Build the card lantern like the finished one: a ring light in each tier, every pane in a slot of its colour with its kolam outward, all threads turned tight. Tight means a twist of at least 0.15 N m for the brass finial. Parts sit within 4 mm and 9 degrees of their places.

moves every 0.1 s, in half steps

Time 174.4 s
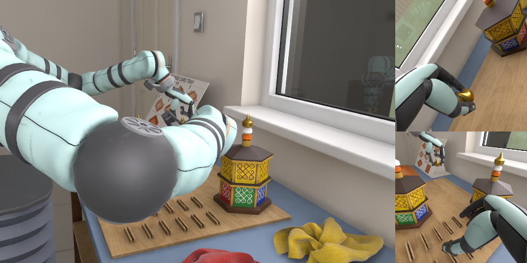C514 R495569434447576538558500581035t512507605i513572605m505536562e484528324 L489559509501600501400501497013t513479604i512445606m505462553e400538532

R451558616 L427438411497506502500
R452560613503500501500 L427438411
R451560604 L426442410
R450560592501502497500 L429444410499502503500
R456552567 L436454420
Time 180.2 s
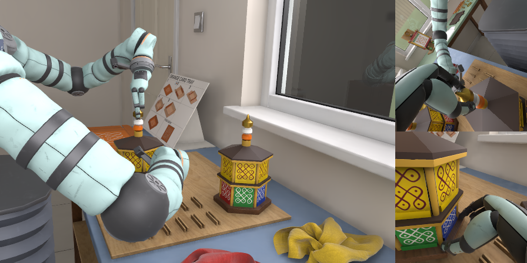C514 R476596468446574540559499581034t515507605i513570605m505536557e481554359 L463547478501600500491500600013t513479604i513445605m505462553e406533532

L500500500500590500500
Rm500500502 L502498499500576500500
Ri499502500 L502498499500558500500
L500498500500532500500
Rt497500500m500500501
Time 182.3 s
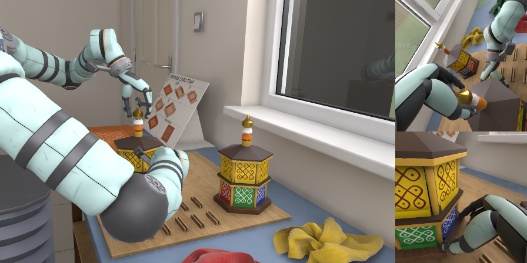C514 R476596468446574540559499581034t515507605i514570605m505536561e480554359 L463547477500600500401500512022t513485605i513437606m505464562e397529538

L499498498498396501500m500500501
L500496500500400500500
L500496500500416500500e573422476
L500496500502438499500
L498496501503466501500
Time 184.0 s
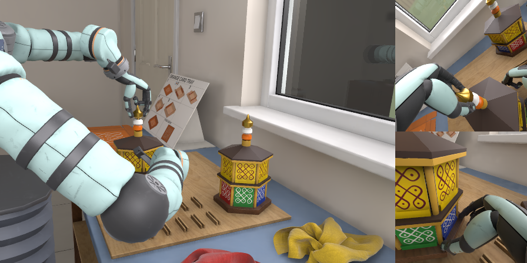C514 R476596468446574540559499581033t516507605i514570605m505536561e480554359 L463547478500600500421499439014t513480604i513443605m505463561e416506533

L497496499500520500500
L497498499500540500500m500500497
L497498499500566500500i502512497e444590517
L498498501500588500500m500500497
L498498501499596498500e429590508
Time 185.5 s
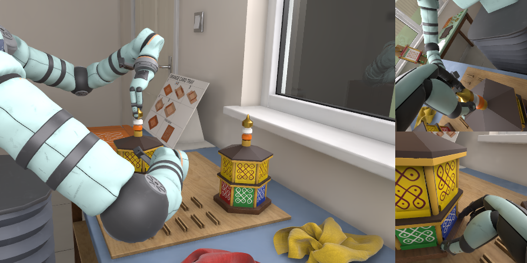C514 R476596468446574540559499581034t516507605i514570605m505536561e480554359 L462546478499600499511501599014t513479604i513444605m505462553e409532531

L501498497502560499500
L499498498502532499500
L500496500502512499500
hold
Lt498490498i501509498
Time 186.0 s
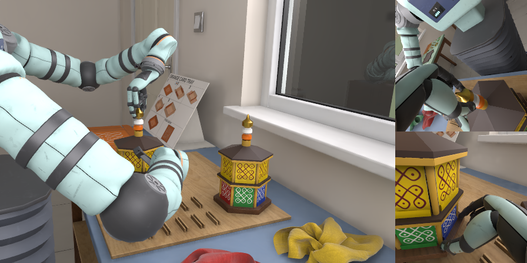C514 R476596468446574540559499581034t516507605i514570605m505536561e480554359 L463546478500600499539501592014t513479604i513444605m505462553e414528529

Lt499494499i501505499
Lt499498500i500502500
L497498499501496502500t500501500i500500499
L499498498501480502500t500501500i500499500
L500498500500462500500t500501500i500498500
L500498500500436500500t500502500i500497500e462532511
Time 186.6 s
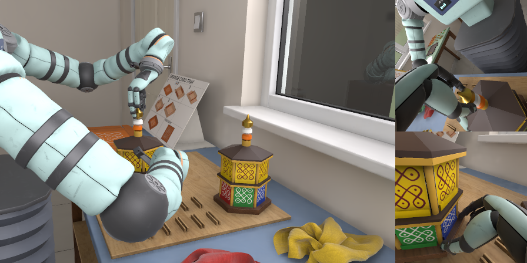C514 R476596468446574540559499581033t516507605i514570605m505536561e480554359 L462546478499600500529500596017t513482605i513443605m505462553e412530530

L497498499500416500500t500504500i500494500m500500501
L497498499502408499500t500505500m500501505
L498498501502406499500t500502500m500502506e449518517
L500498500500406500500m500501506
L500498500500406500500t500499500m500500505e466498513
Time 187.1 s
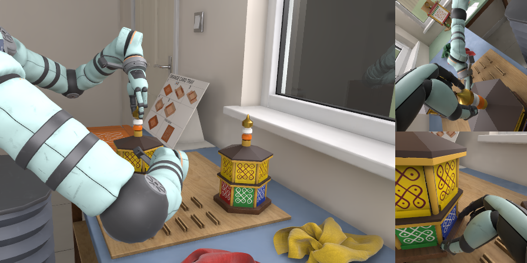C514 R476596468446574540559499581033t516507605i514570605m505536561e480555359 L462546478499600500442499582023t513486605i513437606m505464558e398535535

L500498500500406500500
L499498498500406500500e498476511
L499498498500406500500m500500501
L500498500500406500500e537456502
L502498499500406500500m500500501
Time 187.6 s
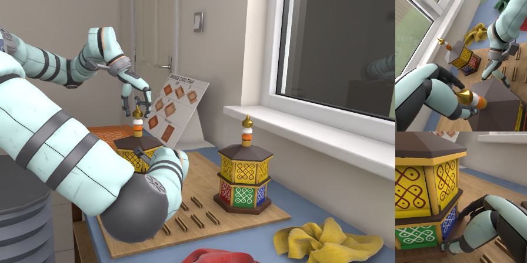C514 R476596468446574540559499581033t516507605i514570605m505536561e480554359 L462547478499600500400499506023t513485605i513436606m505464562e399527537

L501496497500408500500
L499496498500422500500
L499498498500442500500
L500498500500468500500
hold
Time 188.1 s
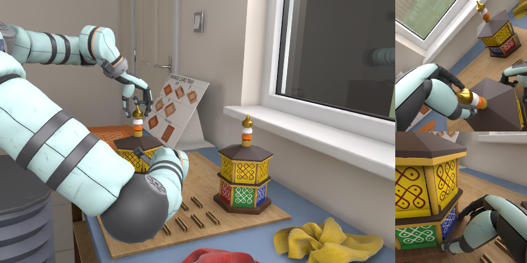C514 R476596468446574540559499581033t516507605i514570605m505536561e480554359 L462546478500600500415500447023t513485605i513436606m505463562e413509534

hold
hold
L498496501t500494500i500506500
L498496501500498500500
Li500506500
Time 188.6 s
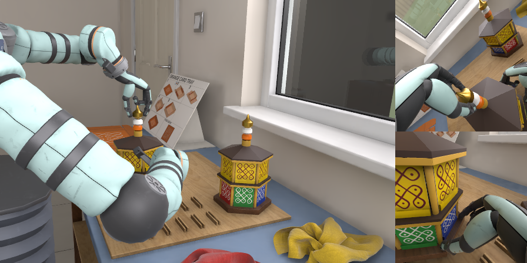C514 R476596468446574540559499581033t516507605i514570605m505536561e480554359 L462546478500600500416499446016t513481605i513441606m505463562e413509534

L500498500t500495500i500506500e500512500
L500498500500502500500t500499499i500502499
Lt500495498i500506498m500500499
Lt500490497i501509497m500500497
L497498499502504499500i501510498
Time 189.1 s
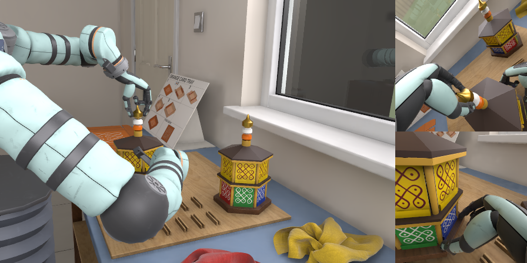C514 R476596468446574540559499581033t516507605i514570605m505536561e480555359 L462546478500600500415500447014t513479604i513443605m505463561e413510534

L497498499502522499500m500500497
L498498501500544500500i501510498m500500497
L498498501498572501500t500491498
L497498499498596501500t500490498i501510497m500500497e427588512
L498498501499606498500
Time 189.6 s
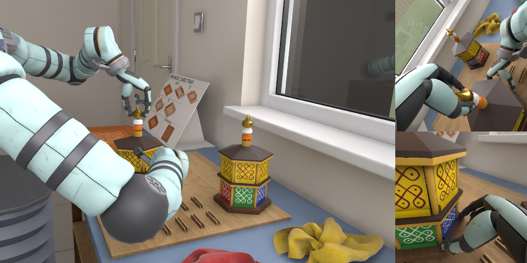C514 R476596468446574540559499581033t516507605i514570605m505536561e480555359 L462546478499600500400499507013t514479604i512443605m506463556e401525537

L498498501499608498500m500500497e455558496
L500498500499608498500
L502498499499608498500e507528486
L500498500498608501500t499490498m500499498
R499508498 L500498500498608501500e549500480
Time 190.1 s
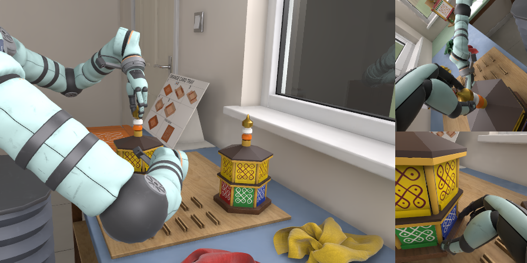C514 R476596468446574540559499581033t516507605i514570605m505536561e480555359 L462546478500600501453499588013t514479604i512443605m506463553e398535535

L502496499498610501500
L501496497500606500500
L501496497500588500500e558474479
L501496497500566500500t497490498
L501496497500538500500
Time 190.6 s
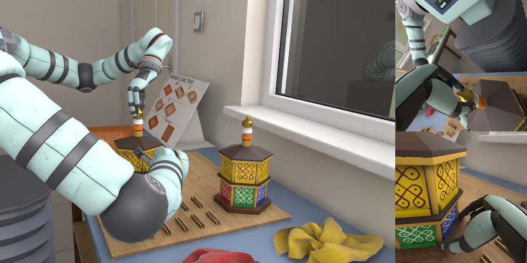C514 R476596468446574540559499581033t516507605i514570605m505536561e480554359 L462546478501600500530500595014t514479604i512443605m506462553e412530530

hold
R497508499
L499498498t498492498i502509498
Lt498495499i501506499
Lt499498500i500502500
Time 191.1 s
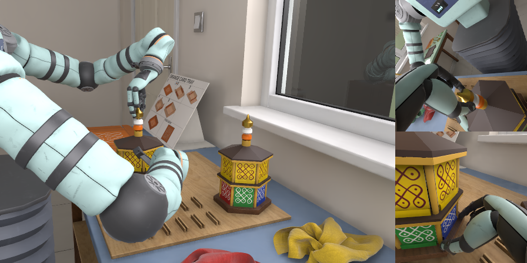C514 R476596468446574540559499581033t516507605i514570605m505536561e480554359 L462546478500600500533500594015t513480605i513443605m506462553e413529530

L500498500500496500500t501500500i499499500
L500498500500482500500t500501500i500499500
L499498498501462502500t500501500i500498500
L499498498501436502500t500502500i500498500
L500498500500416500500t500504500i500496500m500500501e449530514
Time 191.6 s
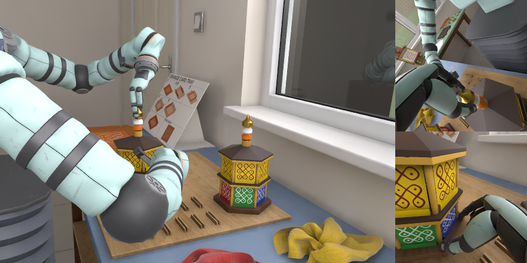C514 R476596468446574540559499581033t516507605i514570605m505536561e480554359 L462546478499600501496499600019t513482605i512440605m506462553e408531532

L498498501499408498500m500501505
L498498501499406498500i500497500m500502506e449516517
L500498500500406500500m500501506
L502498499500406500500m500500505e471492514
L500498500500406500500
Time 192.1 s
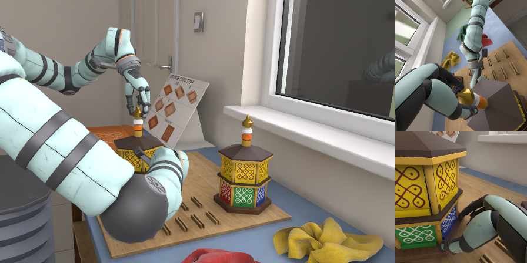C514 R476596468446574540559499581033t516507605i514570605m505536561e480555359 L462546478499600500419499559023t513485605i512437605m506464561e396533536

L499498498500406500500e503474508
L499498498500406500500m500500501
L500498500500406500500
L500498500500406500500e562442493
L502496499499408498500
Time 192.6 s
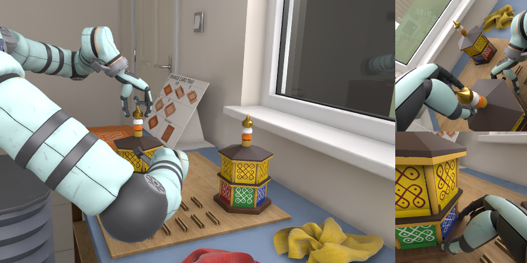C514 R476596468446574540559499581033t516507605i514570605m505536561e480554359 L462547478499600500403499475023t513485605i512436605m506464562e404521537

L502496499499422498500
L500496500500442500500
L499496498500468500500
L499496498500488500500
hold
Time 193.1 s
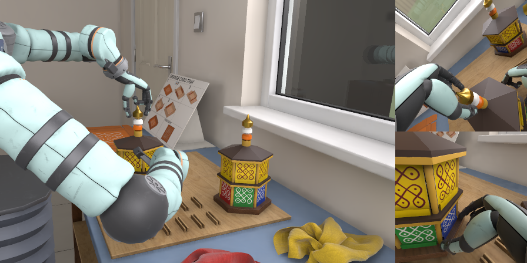C514 R476596468446574540559499581033t516507605i514570605m505536561e480555359 L462546478500600501419500442023t513485605i512436605m506464562e415506533

hold
L499498503t499496500i500503500
L499500503497500499500t499494500i500505500
Lt500494500i501505500
L500498500500500500500t500495500i500506500
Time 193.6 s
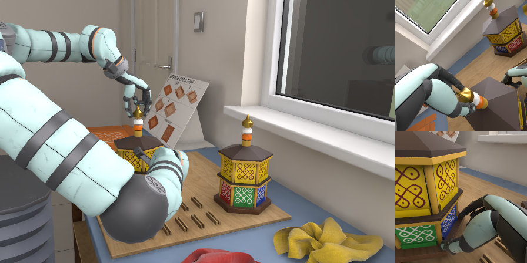C514 R476596468446574540559499581033t516507605i514570605m505536561e480555359 L462547478500600499419500442016t513480605i513441605m506464562e414507534

Li500505500
Li500502499
L500498500500502500500t501493498i501505498m500500499
L500498500500506500500t501489497i502509498m500500497
L498498501500522500500t501488497i502510498e479538509
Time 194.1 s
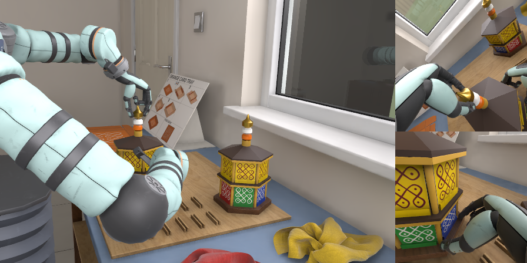C514 R476596468446574540559499581033t516507605i514570605m505536561e480555359 L462547478500600500418500443014t513479605i513443605m506464561e414508534

L499498498500542500500i501510498m500500497
L499498498500570500500t501488497m500500497
L500498500499596498500
L498498501499606498500i502511497m500500497e426582508
L498498501501608497500
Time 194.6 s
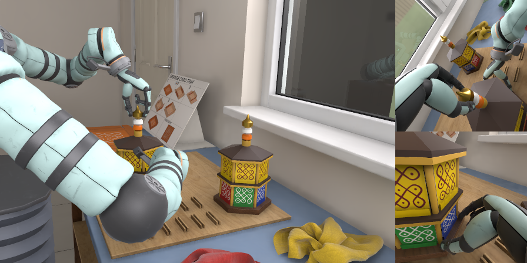C514 R476596468446574540559499581033t516507605i514570605m505536561e480555359 L462547479499600499402499521013t513478604i513442605m506464556e398528538

L500498500501610497500e475546490
L500498500500608500500t500489497m500500498
L500498500500608500500e526516485
L500496500501610497500
L499496498501608497500m500499499e558492479
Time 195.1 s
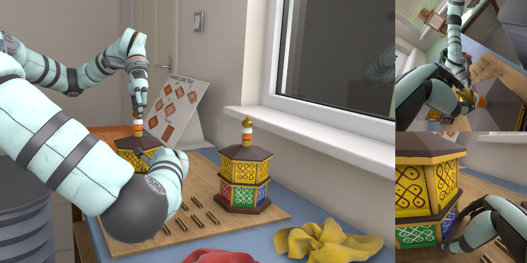C514 R476596468446574540559499581033t516507605i514570605m505536561e480555359 L462547479500600499467500595012t513478604i513442605m506464554e399534535

L499496498500604500500
L499496498500588500500
L499496498500566500500
L499496498500536500500
hold
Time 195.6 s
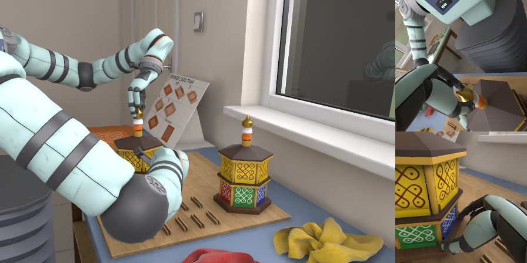C514 R476596468446574540559499581033t516507605i514570605m505536561e480555359 L462547479499600499527501596013t513478604i513443605m506463553e411529530

hold
Lt501492498i501508498
L500496500502496499500t500497500i500503500
L500496500502478499500t500501500i500499500
L499496498500458500500t500501500i500499500e476520506
L497498499500430500500t500502500i500498500
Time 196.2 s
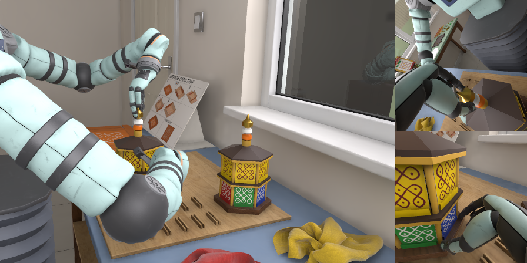C514 R476596468446574540559499581033t516507605i514570605m505536561e480555359 L463546478500600500511500599015t512480605i513442605m506463553e409531531

L498500501500406500500t500502500i500497500e443526518
L498498501500398500500t500504500i500496500
L500498500500396500500t500504500m500501504e451506516
L500498500500396500500m500501506
L499498498500396500500i500499500m500501506e480482513
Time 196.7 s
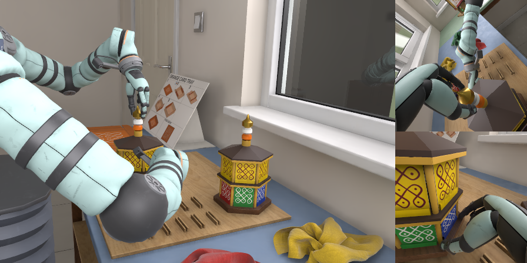C514 R476596468446574540559499581033t516507605i514570605m505536561e480554359 L462546479500600500426499567021t512484605i513437605m506464556e395532537

L499500498500396500500m500500505
L502498499500394500500m500500504e531460504
L502496499500394500500
L502496499499398498500
L500496500499414498500
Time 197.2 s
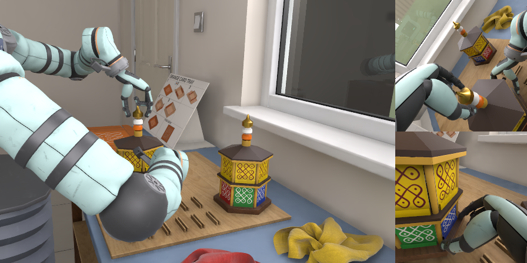C514 R476596468446574540559499581033t516507605i514570605m505536561e480554359 L462547479500600500403500475022t512485605i513437605m506464562e405519537

L500496500500436500500
L500496500500464500500
hold
hold
hold
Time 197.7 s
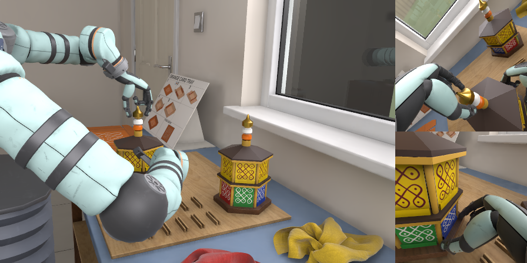C514 R476596468446574540559499581033t516507605i514570605m505536561e480554359 L462546479500600500415500447022t512485605i513437605m506464562e412509534

L499498498498498501500t501495500i500505500
hold
Lt500495500i499505500
Lt500496500i500505500
L500500500500502500500t500496500i500505500
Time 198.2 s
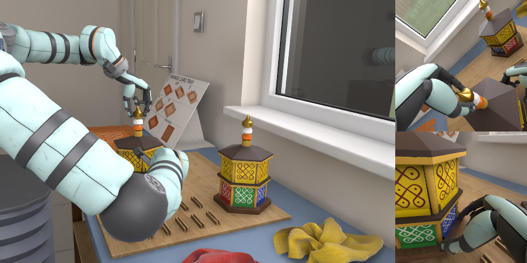C514 R476596468446574540559499581033t516507605i514570605m505536561e480554359 L462546478500600499416499446014t513480605i513442606m506464562e413509534

Lt500498499i500503499
L499498498t500494498i501506498m500500499
L499498498500504500500t501489497i502510497m500500497
L500498500500522500500
L499498498500542500500i501511498m500500497e464560514
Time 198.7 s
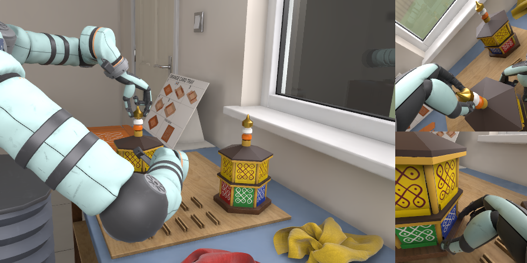C514 R476596468446574540559499581033t516507605i514570605m505536561e480554359 L463547478499600500412499453013t513479604i513443605m506464560e411512535

L497498499499572498500m500500497
L497498499499596498500
L498498501499606498500i502511497m500500497
L500498500499608498500e456554498
L500498500499608498500
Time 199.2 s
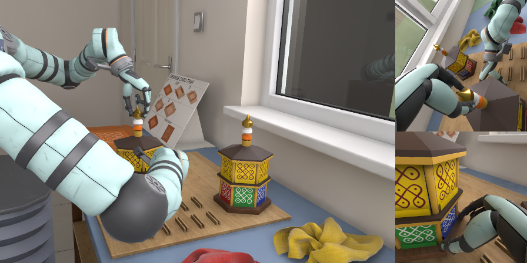C514 R476596468446574540559499581033t516507605i514570605m505536561e480555359 L462547478499600499407500537012t514478604i513443605m506464556e395530538

L500498500499608498500m500500498e507528486
L500498500499608498500
L499498498500608500500e549502480
L499498498502608499500t499491498m500499499
L500498500501606497500
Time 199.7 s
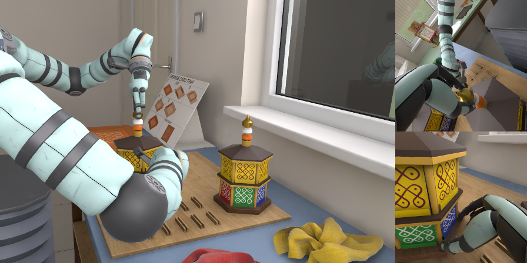C514 R476596468446574540559499581033t516507605i514570605m505536561e480554359 L462547478499600499483500599012t514478604i513443605m506463554e403533533

L500496500499588498500
L499496498500564500500
L500498500500534500500e527490487
L500498500500512500500
hold
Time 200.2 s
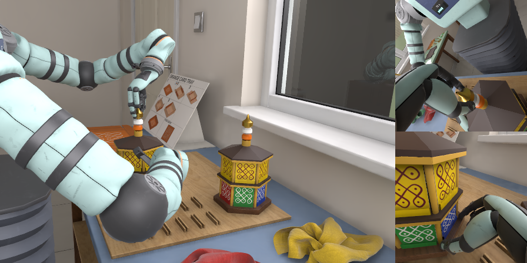C514 R476596468446574540559499581033t517507605i514570605m505536561e480554359 L462547478500600498533502594013t513478604i513443605m506463553e413528530

hold
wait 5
Lt500495499i501505499
L500498500500496500500t501500500i500501500
L500498500500480500500t500501500i500499500
L500498500501462502500t500502500i500499500
